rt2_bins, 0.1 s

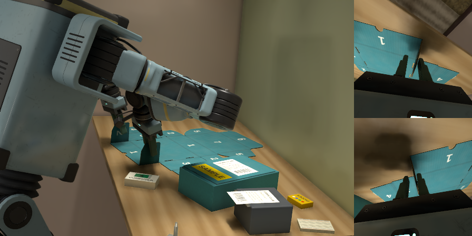R 363 -53 852, 32 9 -94, 11 98 14, 21. L 404 174 851, 26 -18 -95, 20 97 -13, 27. Base. Camera -708 -1408 1444, 63 73 -27, 77 -64 7

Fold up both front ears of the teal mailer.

0 128 127 127 126 127 127 208 128 129 128 130 126 128 208 128 128 128
